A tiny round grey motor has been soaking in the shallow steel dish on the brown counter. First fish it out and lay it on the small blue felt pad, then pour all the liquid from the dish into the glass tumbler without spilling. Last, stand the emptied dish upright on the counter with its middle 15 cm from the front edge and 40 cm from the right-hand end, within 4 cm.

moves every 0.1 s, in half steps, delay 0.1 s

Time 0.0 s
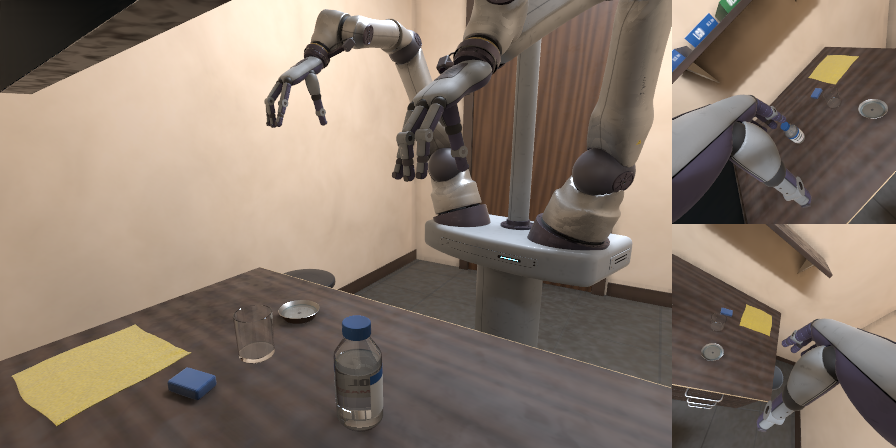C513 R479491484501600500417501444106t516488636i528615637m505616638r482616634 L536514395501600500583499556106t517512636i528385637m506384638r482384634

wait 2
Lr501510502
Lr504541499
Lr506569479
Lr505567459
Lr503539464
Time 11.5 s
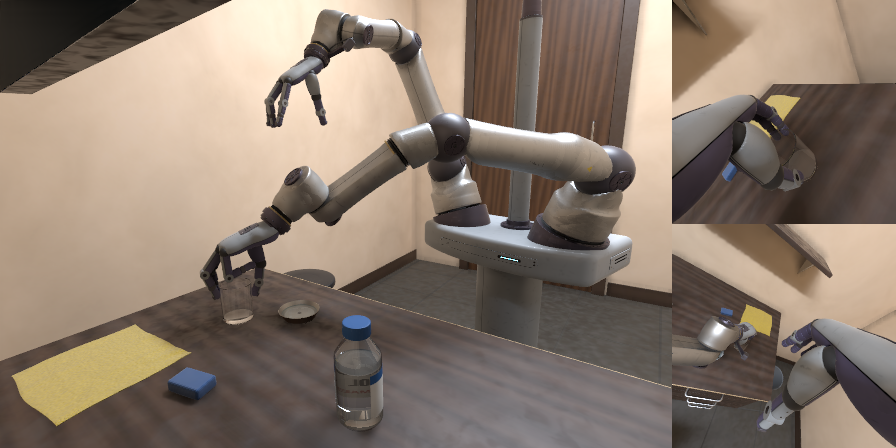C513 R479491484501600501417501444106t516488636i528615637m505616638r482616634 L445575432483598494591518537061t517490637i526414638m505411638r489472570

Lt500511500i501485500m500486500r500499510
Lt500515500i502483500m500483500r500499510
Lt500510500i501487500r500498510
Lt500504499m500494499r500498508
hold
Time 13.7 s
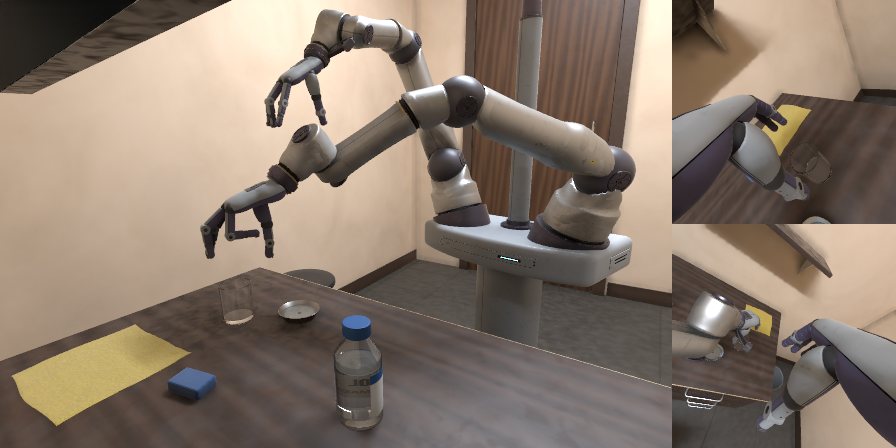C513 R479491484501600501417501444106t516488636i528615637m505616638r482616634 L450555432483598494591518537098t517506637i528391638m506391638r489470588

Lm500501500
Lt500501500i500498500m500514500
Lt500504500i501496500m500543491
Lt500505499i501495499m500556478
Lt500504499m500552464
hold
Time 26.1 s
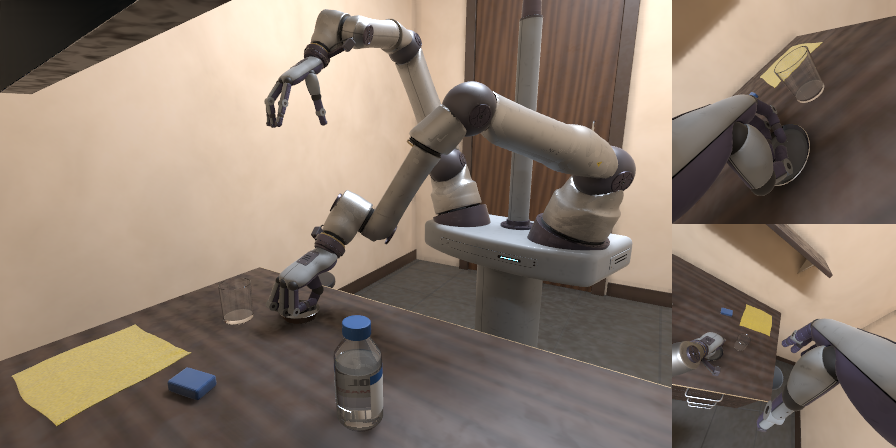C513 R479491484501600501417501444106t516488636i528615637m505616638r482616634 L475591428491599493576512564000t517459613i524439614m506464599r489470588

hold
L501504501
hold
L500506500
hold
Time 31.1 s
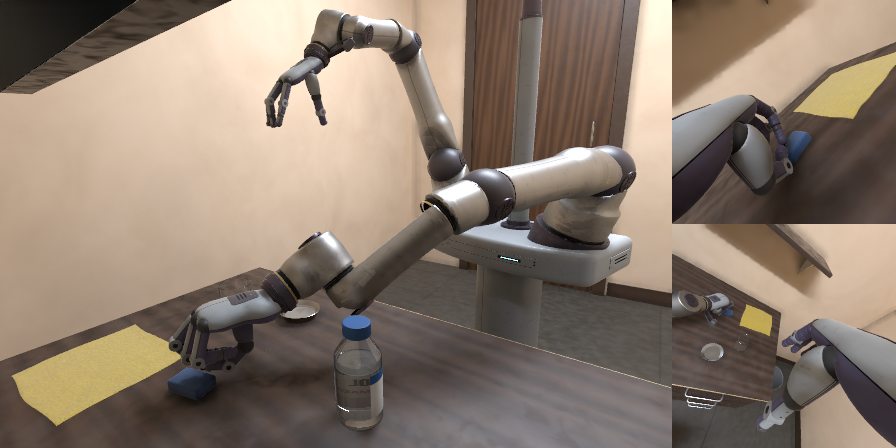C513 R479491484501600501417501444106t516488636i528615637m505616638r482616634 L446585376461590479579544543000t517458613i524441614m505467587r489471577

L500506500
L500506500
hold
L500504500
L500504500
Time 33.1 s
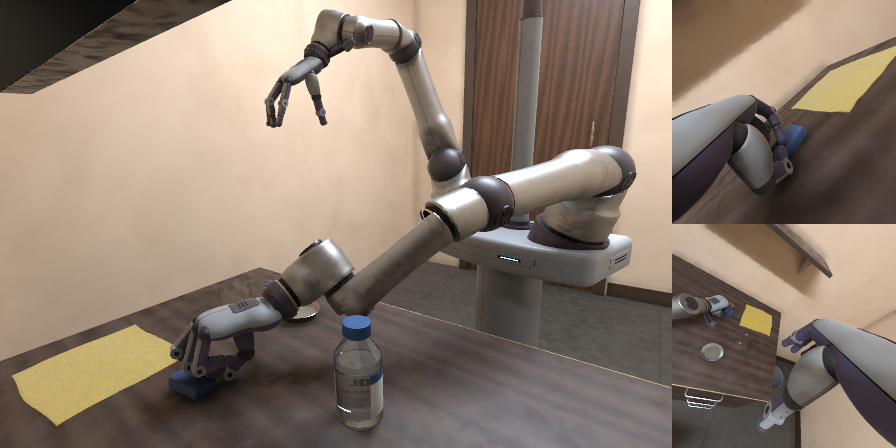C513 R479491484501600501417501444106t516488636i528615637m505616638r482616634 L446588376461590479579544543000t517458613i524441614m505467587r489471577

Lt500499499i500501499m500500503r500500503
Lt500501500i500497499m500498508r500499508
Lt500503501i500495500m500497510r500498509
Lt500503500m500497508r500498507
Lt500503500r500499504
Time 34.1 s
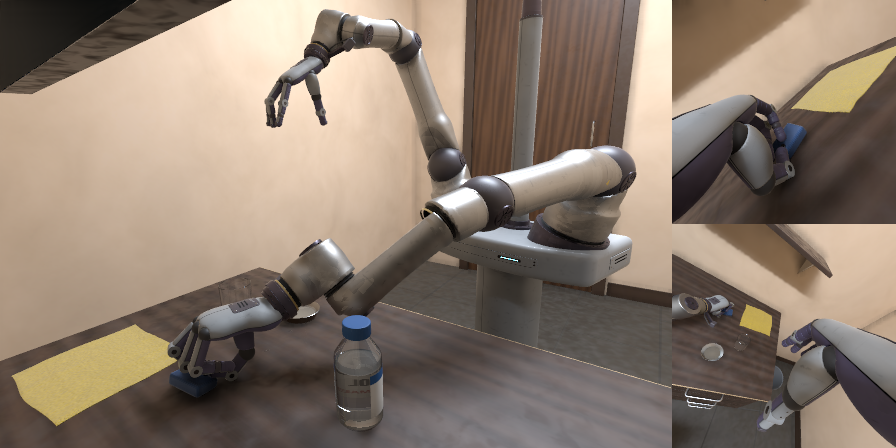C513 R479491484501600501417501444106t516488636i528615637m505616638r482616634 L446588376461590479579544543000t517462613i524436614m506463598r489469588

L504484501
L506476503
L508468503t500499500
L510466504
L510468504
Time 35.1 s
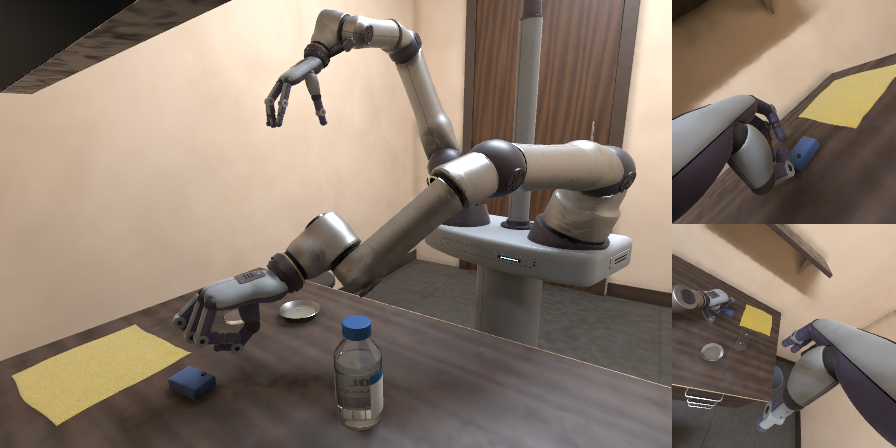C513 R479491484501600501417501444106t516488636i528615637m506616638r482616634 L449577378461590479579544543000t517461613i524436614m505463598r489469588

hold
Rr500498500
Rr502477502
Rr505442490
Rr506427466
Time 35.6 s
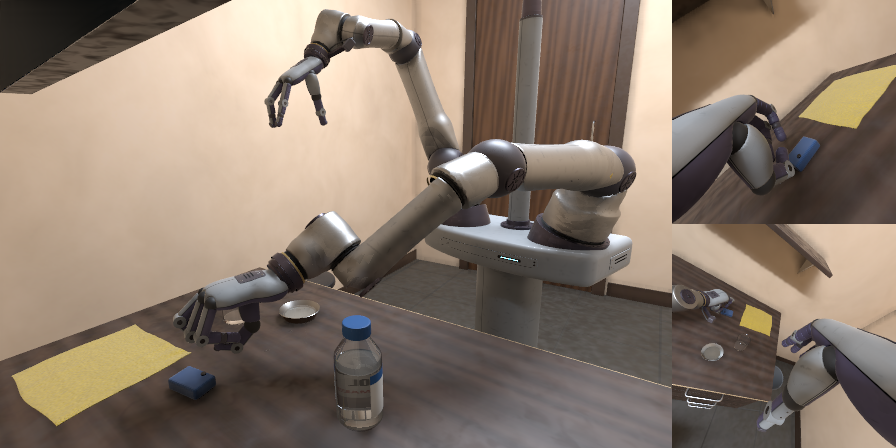C513 R479491484501600501417501444106t516488636i528615637m506616638r485587635 L449577378461590479579544543000t517461613i524436614m505463598r489469588

Rr504444456
Rr502476472
Rr500494490
Rr500497492
R500504497t500503501i500497501m500497500 L503496500
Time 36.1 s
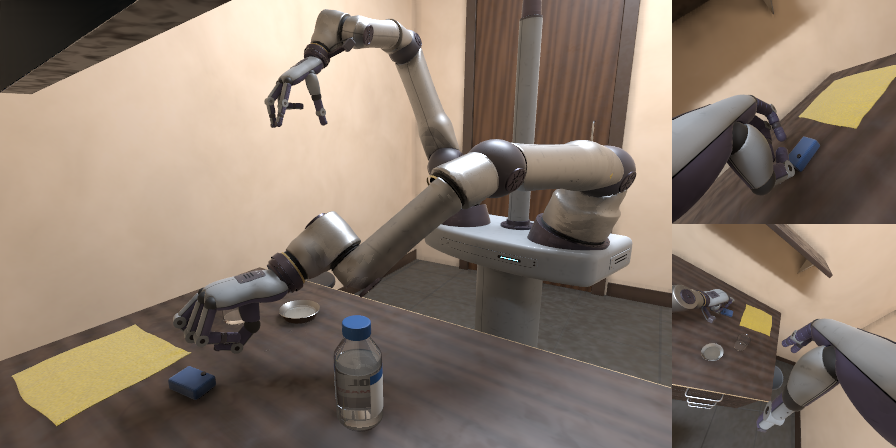C513 R479491484501600501417501444106t516488636i528615637m506616638r489532594 L449577378461590479579544543000t517461613i524436614m506463598r489469588

R500518489500494500500t500505501i500495501m500495500 L510482504501498499500
R499536476500488500500m500495500 L520466508503494497500
R499558459500482500500t500506500i500496500m500495500 L534442514504490496500
R499576445500476500500i500497500m500495500 L545424520506488494500
R499586439500474500500t500501500i500501500m500499500 L552414521507488493500
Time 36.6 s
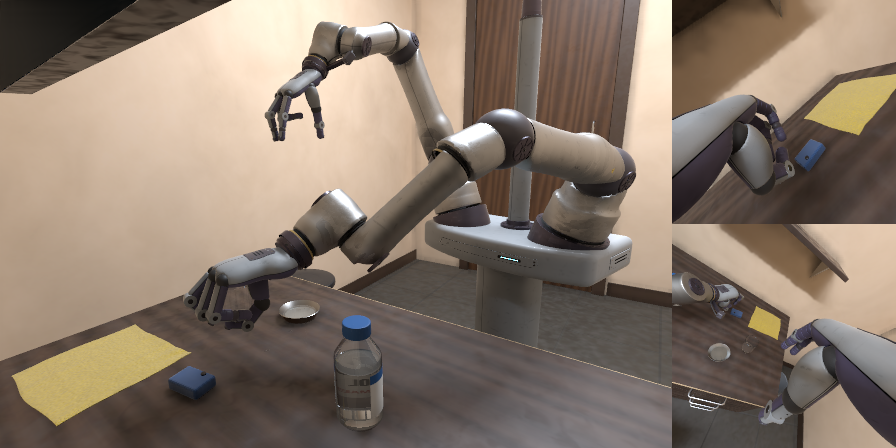C513 R478503476501600501425501434096t517496637i528608638m506608638r489531588 L456566380465591479577541549000t517461613i524436614m505463598r489469588

R497590435500472500500t500509501i500496500m500495500r500499498 L558412521506486492500
R497590435499472501500t500501500i500498499m500499500r500500501 L566416515506484492500
R497592438499472501500t500505501i500499500m500497500r500500499 L575424513507484490500
R499592436499472501500t500496500i500501500m500501500r500501501 L586434504507486490500
R497592435497472500500 L595444496507486490500
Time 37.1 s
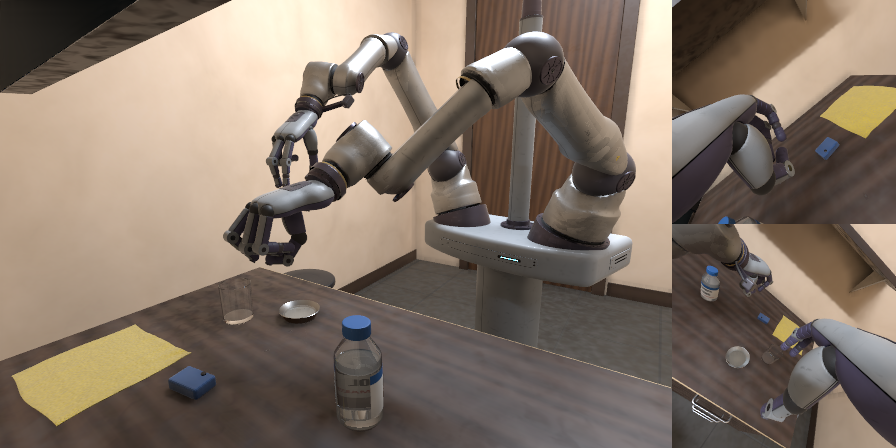C513 R478528458500600501445501416090t517500638i528607638m505605638r489531588 L475544384473594481572533561000t517461613i524436614m505463598r489469588

R499588436497472500500t500497499i500499500 L599458489506486492500
R496590436500472500500 L600466484506486492500
R497592435500472500500 L603470481506486492500
R497592435499472501500 L603470482507486493500
R499590436499472501500 L606470481507486493500
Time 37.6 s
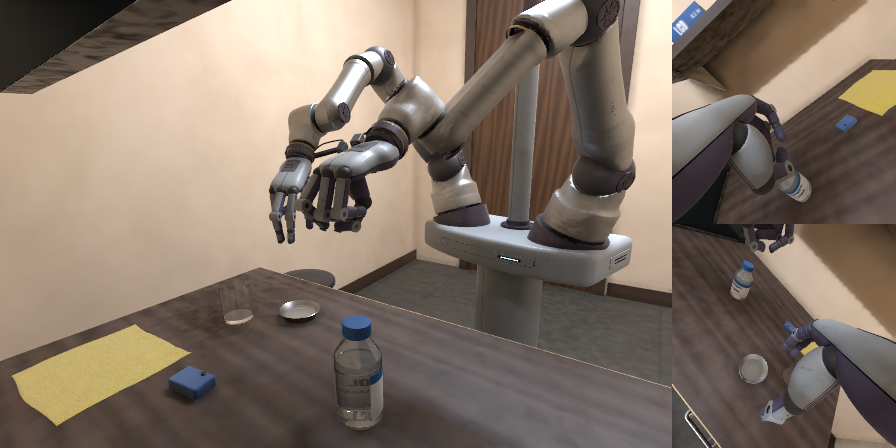C513 R478553441501600500469501405093t517497637i527606638m505606638r489531588 L502534381481597483565525571000t517461613i524436614m505463598r489469588

R499588442499474501500 L602472483506488492500
R499588453499478501500 L598474482506488492500
R499584467499484501500 L590476483506488492500
R499570482500492500500 L569480487504490493500
R499548493 L545486491504494496500
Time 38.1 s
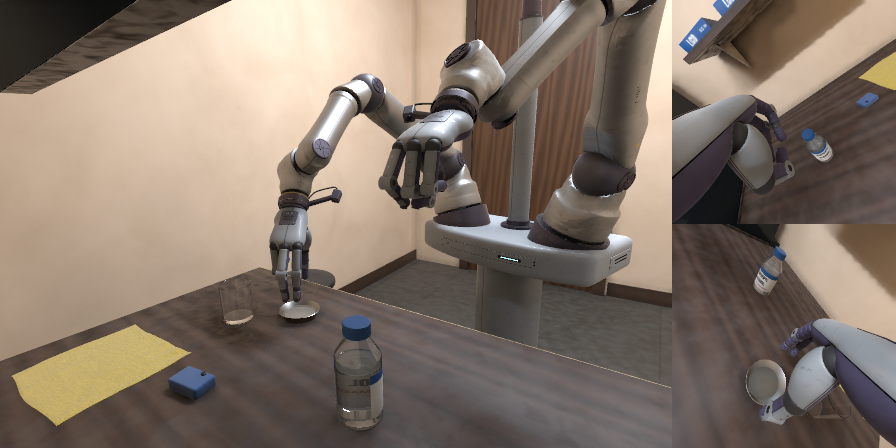C513 R477576430500600500486500401093t517497637i528606638m505606638r489531588 L527527377489598486559518579000t517461613i524436614m506463598r489469588

R499524499 L524494496
hold
hold
hold
hold
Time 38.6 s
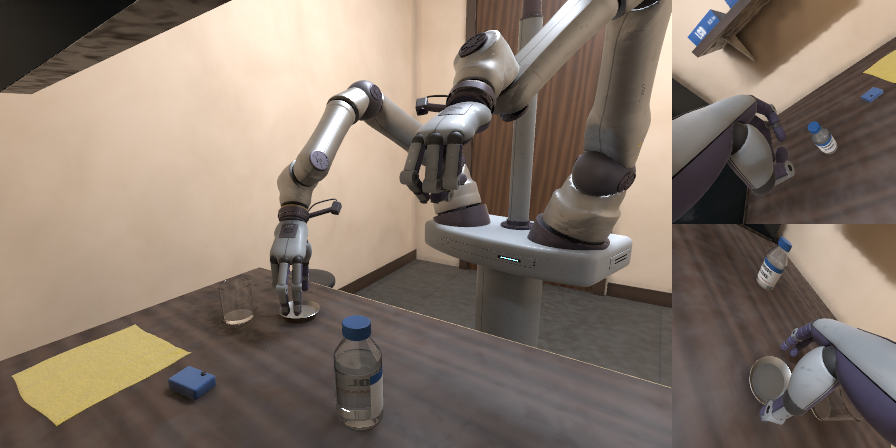C513 R477579430500600500486500401093t517497637i528606638m505606638r489531588 L530527376490599487558517580000t517461613i524436614m505463598r489469588

R500502500
R500506500
R500508500
R500510500500498500500
R501510499
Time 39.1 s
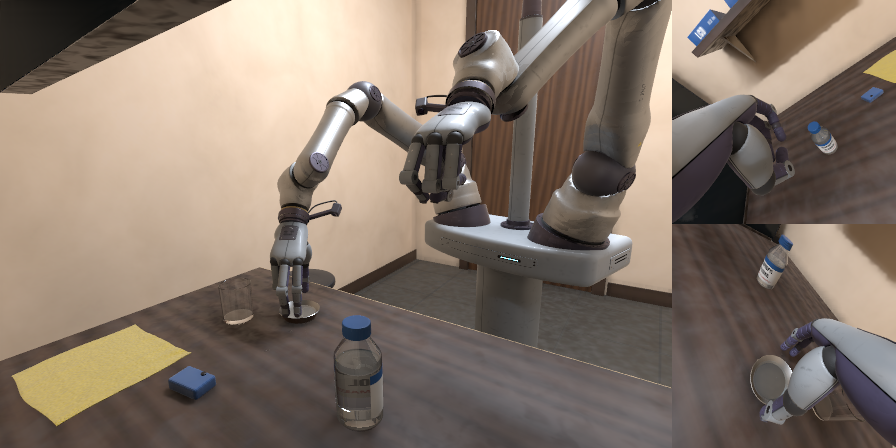C513 R477580430500600500487500401093t517497637i528606638m506606638r489531588 L530527376490599487558517580000t517461613i524436614m506463598r489469588

R503510500
R500508500
R500510500
R500508500
R500508500
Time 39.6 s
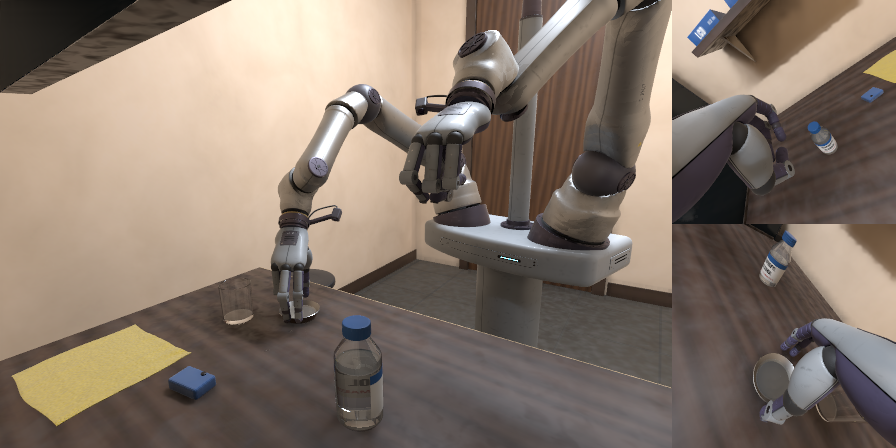C513 R477583429500600500487500401093t517497637i528606638m506606638r489531588 L530527376490599487558517580000t517461613i524436614m505463598r489469588

R500508500
R500508500
R500508500
R500508500
R500508500
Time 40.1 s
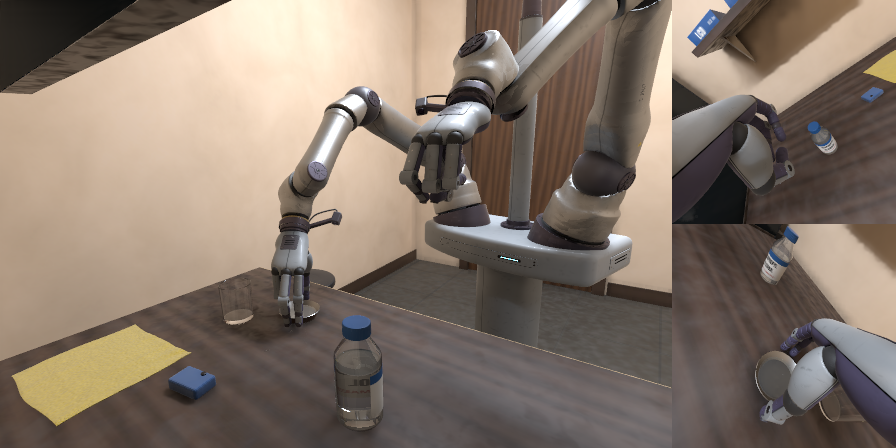C513 R477585429500600500487500401093t517497637i528606638m505606638r489531588 L530527376490599487558517580000t517461613i524436614m506463598r489469588

R500506500
R500506500
R500506500
R500506500
R500508500
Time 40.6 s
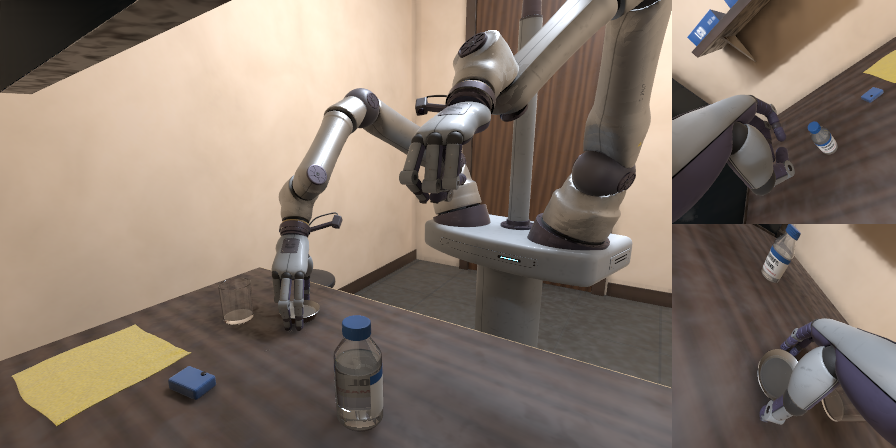C513 R477586429500600500487500401093t517497637i527606638m505606638r489531588 L530527376490599487558517580000t517461613i524436614m506463598r489469588

R500500500
hold
hold
hold
hold
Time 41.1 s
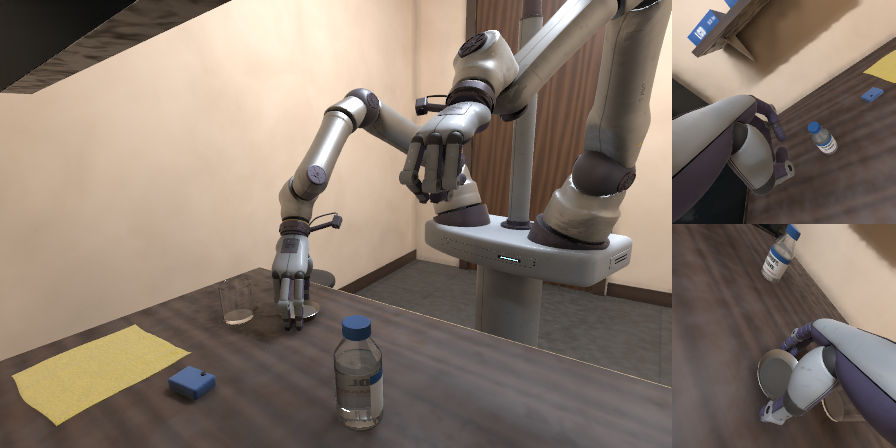C513 R477586429500600500487500401093t517496636i527606638m505606638r489531588 L530527376490599487558517580000t517461613i524436614m506463598r489469588

hold
R500498500
R500494500
hold
hold
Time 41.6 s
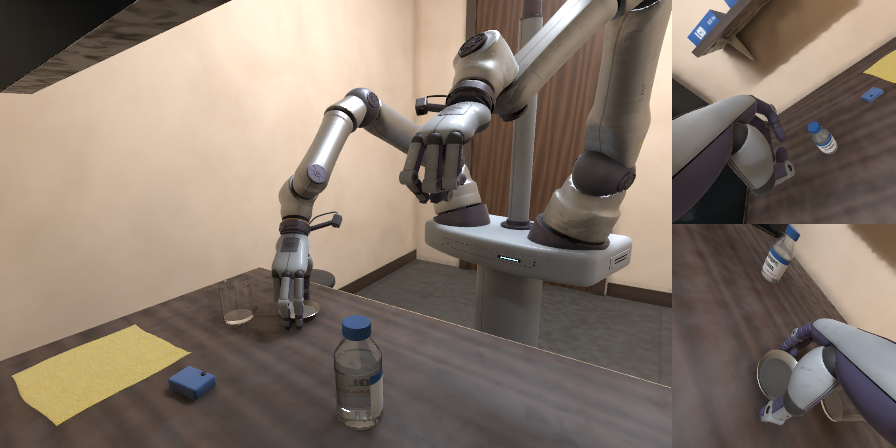C513 R477585429500600500487500401094t517496636i527606638m505606638r489531588 L530527376490599487558517580000t517461613i524436614m506463598r489469588

hold
Rt500507500i500496500m500495500
hold
Rt500506500m500495500
Rt500506500i500497500m500495500
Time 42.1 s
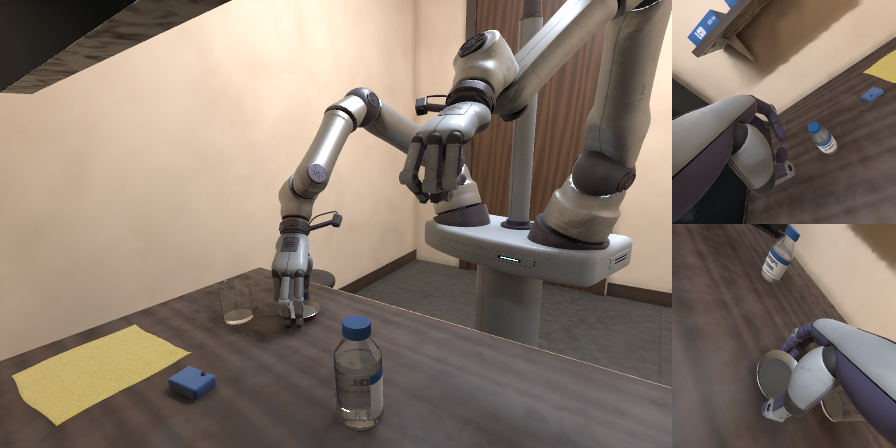C513 R477586429500600500487500401083t517503637i527602638m505602638r489531588 L530527376490599487558517580000t517461613i524436614m506463598r489469588

Rt500506500i500497500m500495500
Rt500506500i500497500m500495500
Rt500501500i500501500m500499500
Rt500505501i500499500m500498500r500499498
Rt500508500i500498500m500497499r500498495
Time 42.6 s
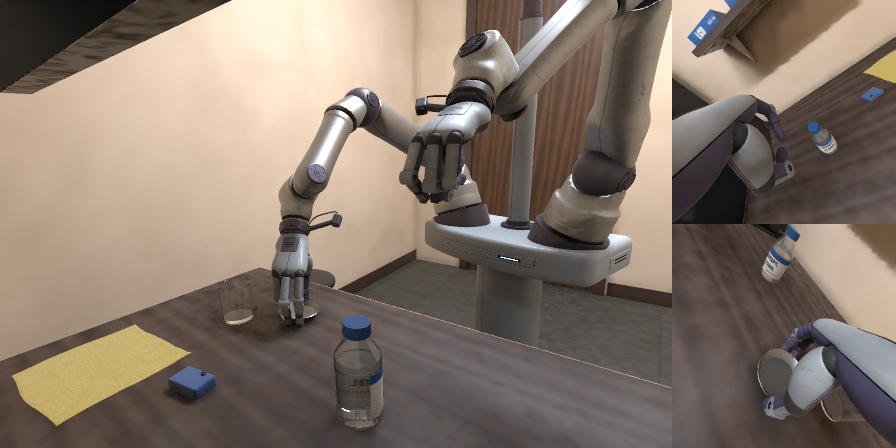C513 R477586429500600500487500401077t517506637i527601638m505599638r489531588 L530527376490599487558517580000t517461613i524436614m506463598r489469588

hold
Rm500496500r500499495
Ri500497500r500499495
Rr500499495
Rr500499495
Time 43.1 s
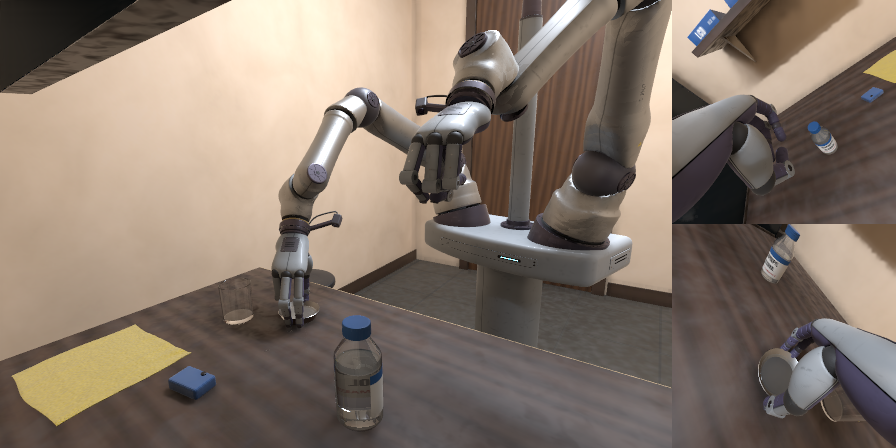C513 R477586429500600500487500401076t517507637i527600638m506599638r489529580 L530527376490599487558517580000t517461613i524436614m505463598r489469588

Rr500499495
hold
Rt499506500r500500496
hold
hold
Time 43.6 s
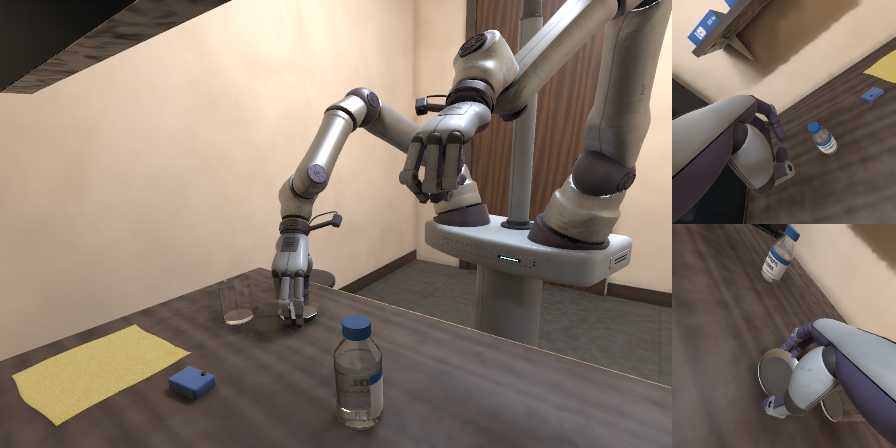C513 R477586429500600500487500401076t517507637i527600638m506599638r489528573 L530527376490599487558517580000t517461613i524436614m506463598r489469588

hold
hold
hold
hold
hold
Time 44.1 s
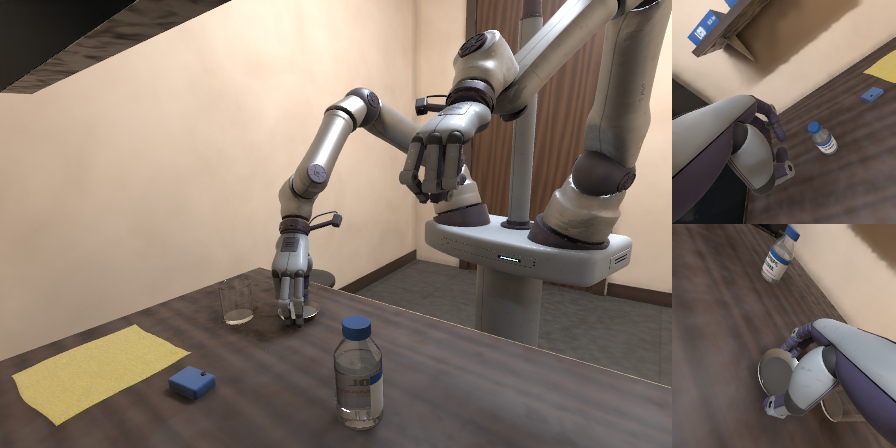C513 R477586429500600500487500401076t516507637i527600638m506599638r489528573 L530527376490599487558517580000t517461613i524436614m505463598r489469588

hold
R500490500
R500480500499500501500
R500468500
R500460500t501506500
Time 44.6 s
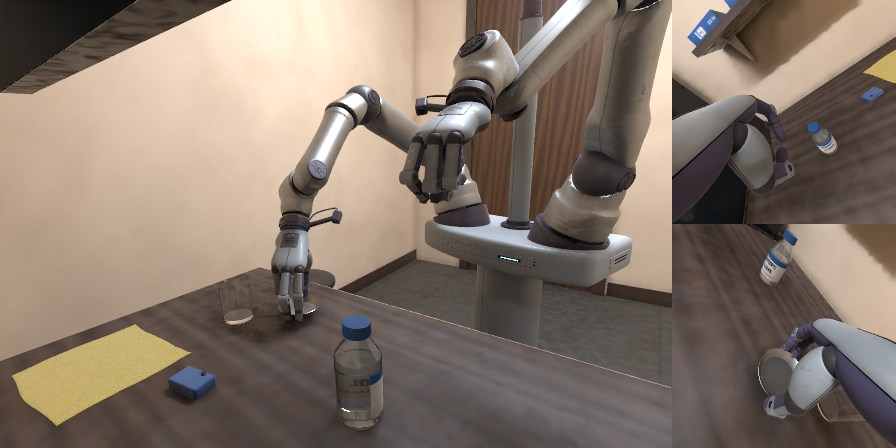C513 R477582429500600499487499401076t516507637i527600638m505599638r489528573 L530527376490599487558517580000t517461613i524436614m506463598r489469588

R497450500500502500500
R492444503500504500500
R479446504500510500500
R463452506500516500500
R449460506500520500500
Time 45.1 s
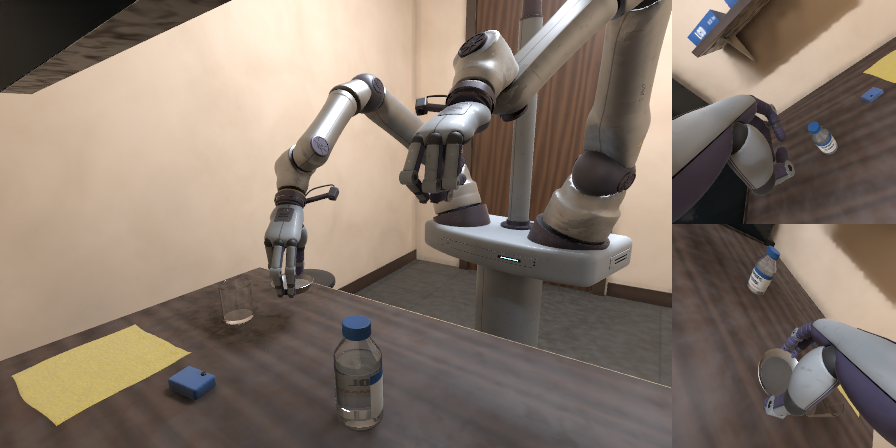C513 R473568430499600499480499402076t517507637i527600638m506599638r489528573 L530527376490599487558517580000t517461613i524436614m506463598r489469588

R441472509500522500500
R436484510499524501500
R435494511499526501500
R438500509500526500500
R438500509500524500500
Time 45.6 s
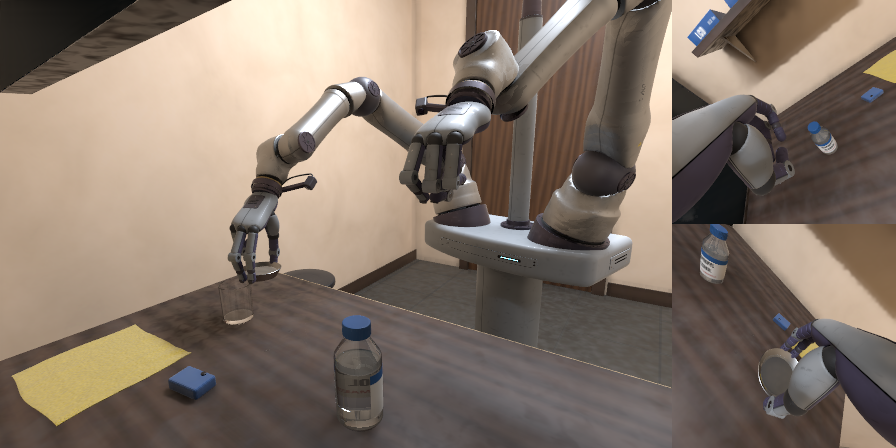C513 R456564433500600499458499409076t517507637i527600638m505599638r489528573 L530527376490599487558517580000t517461613i524436614m506463598r489469588

R439502510500522500500
R443502509500522503500
R452502506500520503500
R460500506499516501500
R470502504500510500500
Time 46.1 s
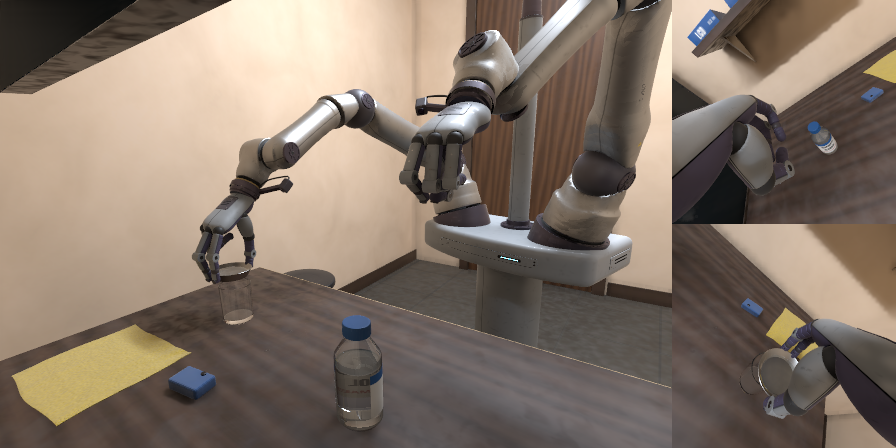C513 R442564435499600499442499419076t517507637i527600638m506599638r489528573 L530527376490599487558517580000t517461613i524436614m506463598r489469588

R479502501500508500500
R490500501
hold
hold
hold
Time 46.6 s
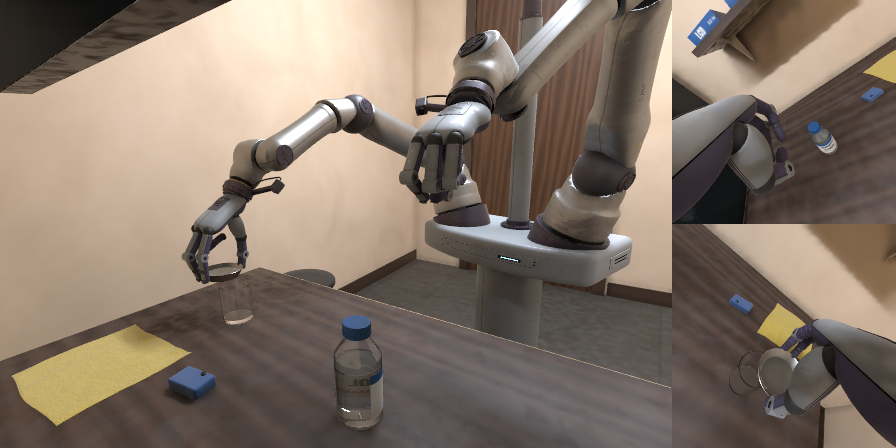C513 R439565435499600499439499421076t517507637i527600638m506599638r489528573 L530527376490599487558517580000t517461613i524436614m505463598r489469588

hold
hold
hold
hold
hold
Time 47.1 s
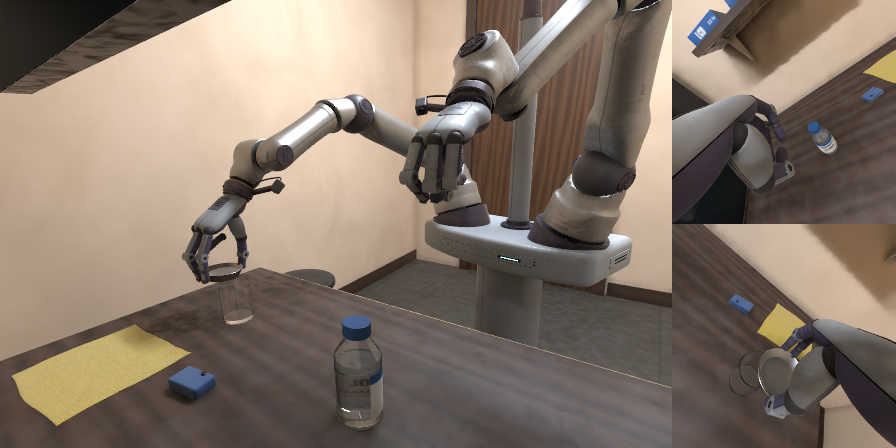C513 R439564435499600499439499421076t517507637i527600638m505599638r489528573 L530527376490599487558517580000t517461613i524436614m506463598r489469588

hold
hold
R499500499503500503500
R500500500504500504500
R500500500504500507500
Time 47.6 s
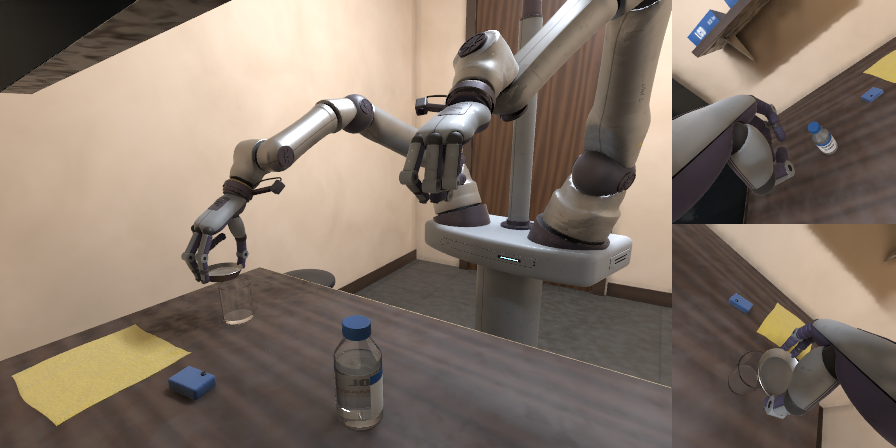C513 R439565435497600501439499421076t517507637i527600638m505599638r489528573 L530527376490599487558517580000t517461613i524436614m506463598r489469588

R499500501506500508500
R500502503506500508500
R500502503506500508500
R500502503507500510500
R500500500507500510500
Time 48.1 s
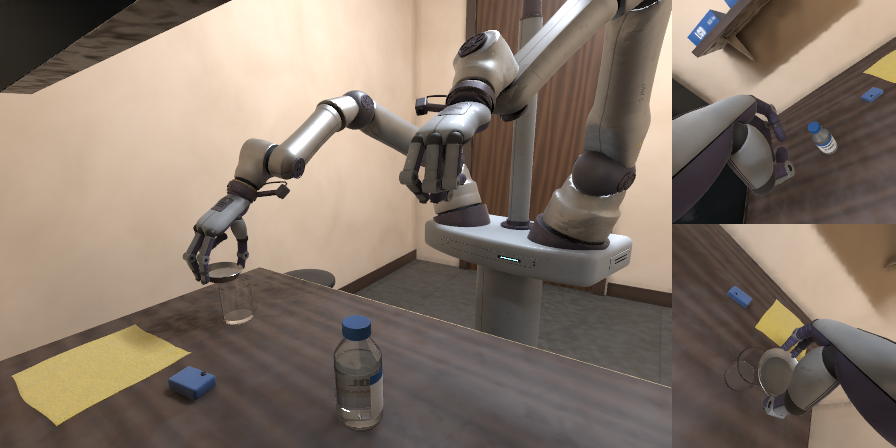C513 R438565436489599507439499421076t517507637i527600638m506599638r489528573 L530527376490599487558517580000t517461613i524436614m506463598r489469588

R500500500506500508500
R501500499506500508500
R501500499506500508500
R501500499506500508500
R501500501506500508500
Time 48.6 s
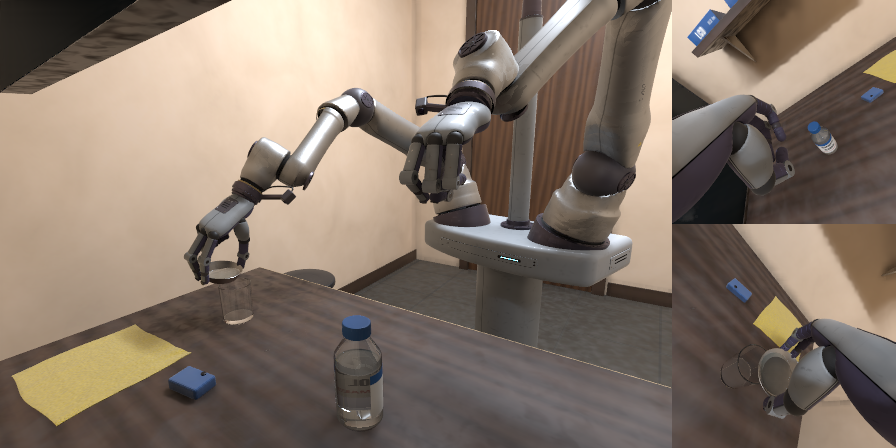C513 R438565436481597512439498421076t517507637i527600638m506599638r489528573 L530527376490599487558517580000t517461613i524436614m506463598r489469588

R503498500507500510500
R503498497508500508500
R503498497508500508500
R503500497508500511500
R503500497510500513500
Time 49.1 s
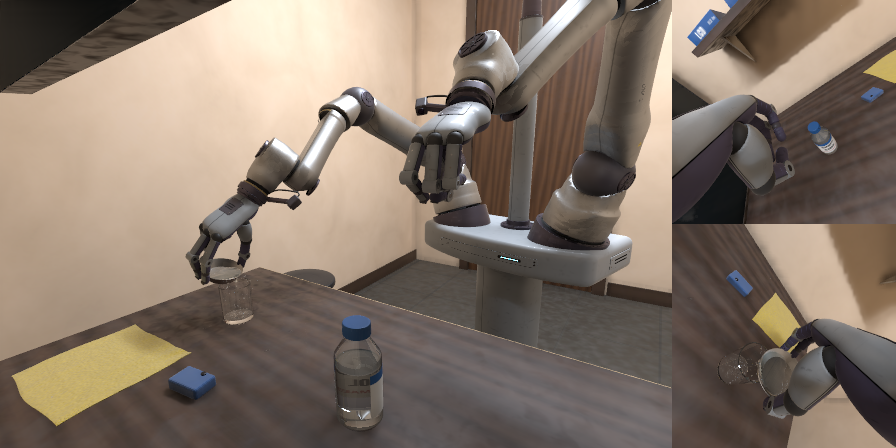C513 R439564436472594520439498421076t517507637i527600638m506599638r489528573 L530527376490599487558517580000t517461613i524436614m506463598r489469588

R503498497511500514500
R504498499511500514500
R506500497513500516500
R504500496513500518500
R506500494514500520500t499506500m500496499
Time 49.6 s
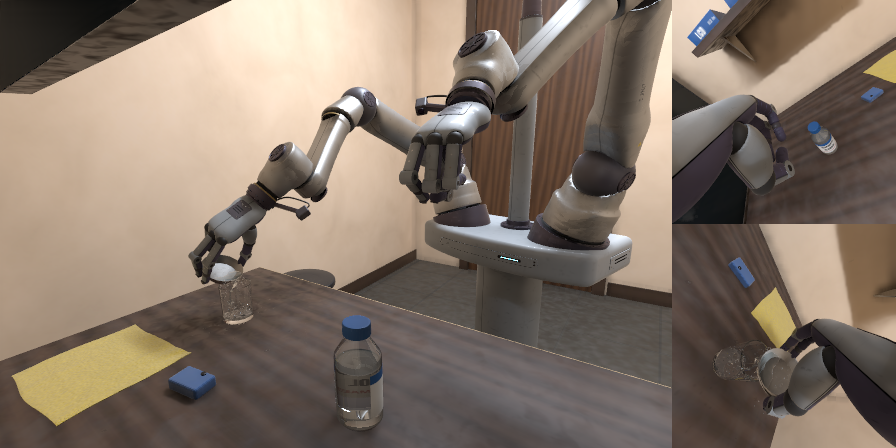C513 R439564436459586530439498421076t517507637i527600638m506599638r489528573 L530527376490599487558517580000t517461613i524436614m505463598r489469588

R507500496518500521500
R507500496520500523500
R504500496518500524500
R507500493520500525500
R508500494520500525500
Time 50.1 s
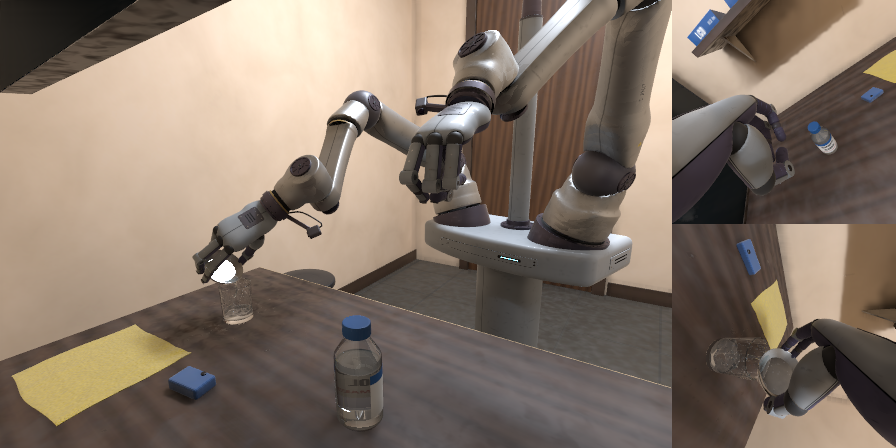C513 R440563435441568543439499420076t517507637i527600638m506599637r489528573 L530527376490599487558517580000t517461613i524436614m505463598r489469588

R508500494521500527500
R510500493521500527500
R511500492523500528500
R508500492523500528500
R510502490521500527500
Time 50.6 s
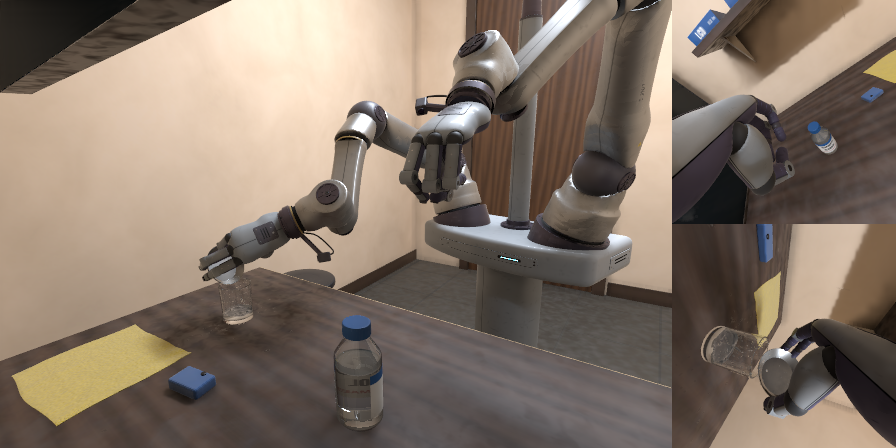C513 R442562433427541554440499420076t517507637i527600638m505599637r489528573 L530527376490599487558517580000t517461613i524436614m506463598r489469588

R511502492521500527500
R511502492523500528500
R510504493521500527500
R507502496514500517500
R501502499506500508500
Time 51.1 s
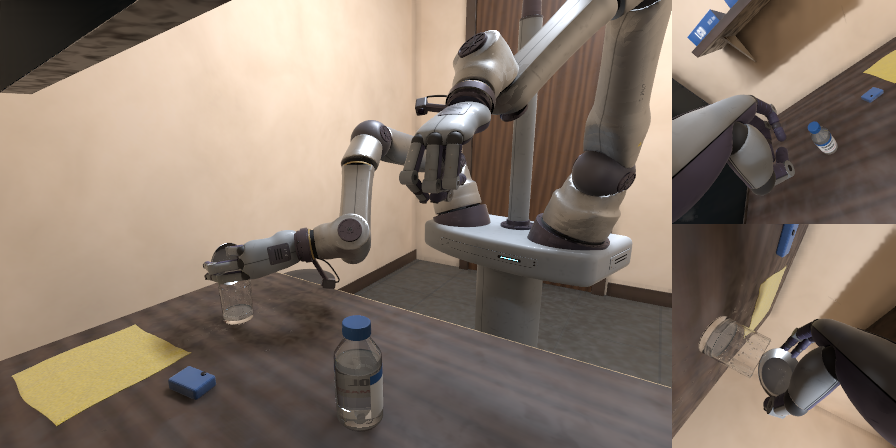C513 R444561432421514559440500420076t517507637i527600638m506599637r489528573 L530527376490599487558517580000t517461613i524436614m506463598r489469588

hold
R500502500
hold
hold
hold
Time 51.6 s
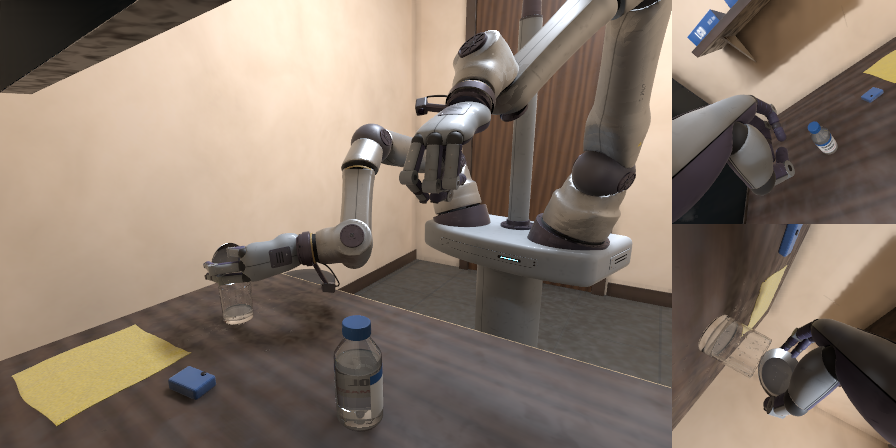C513 R444561431420512559440499420076t517507637i527600638m505599637r489528573 L530527376490599487558517580000t517461613i524436614m505463598r489469588

hold
hold
R499498501497500494500
R497496503492500489500
R494492506487500482500
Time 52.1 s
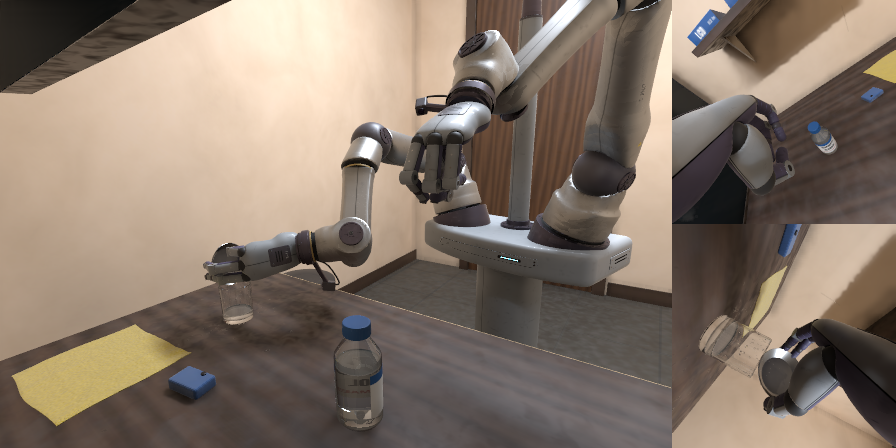C513 R444561432421517559440499420076t517507637i527600638m505599637r489528573 L530527376490599487558517580000t517461613i524436614m506463598r489469588

R492490508482502476500
R492490508479502473500
R493490507477500472500
R497490508476500470500t501506500m500496500
R501490507476500470500
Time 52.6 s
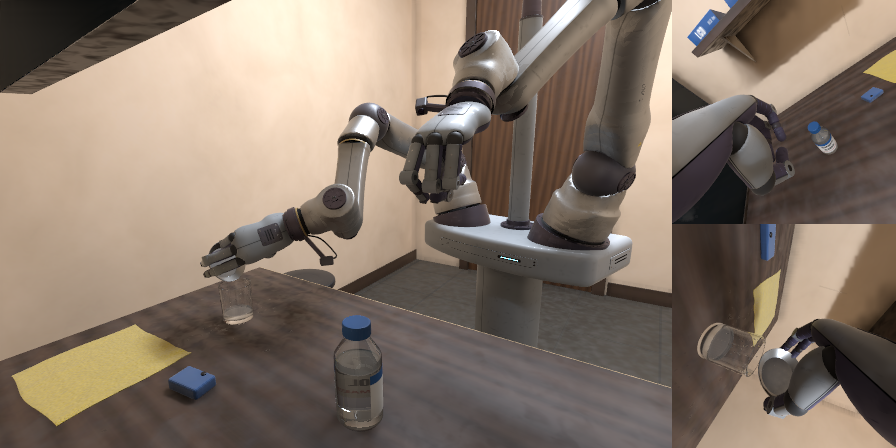C513 R443559434429547553439499421076t517507637i527600638m506599637r489528573 L530527376490599487558517580000t517461613i524436614m506463598r489469588

R507492501477500469500
R514494497477502472500
R530496490477502472500
R544498484476502470500
R554500480475504472500
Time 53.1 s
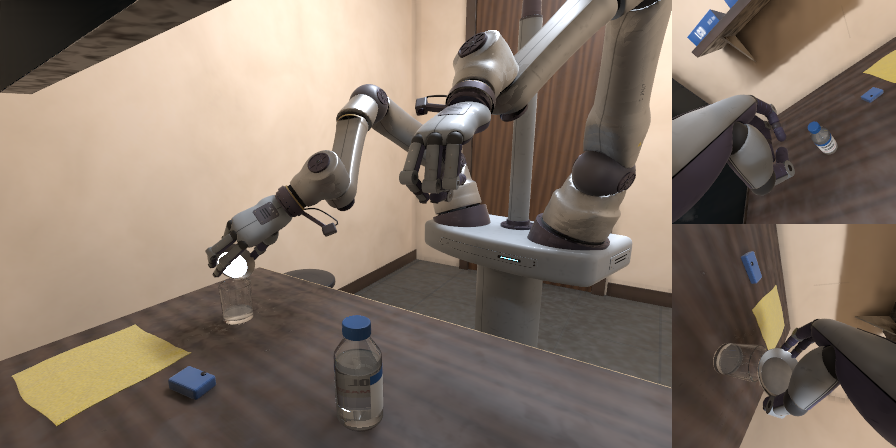C513 R450559431447574541438499421076t517507637i527600638m505599638r489528573 L530527376490599487558517580000t517461613i524436614m506463598r489469588

R562504477476504473500
R568504474476504473500
R566504473477506472500
R566506473477504472500
R569510473475504472500
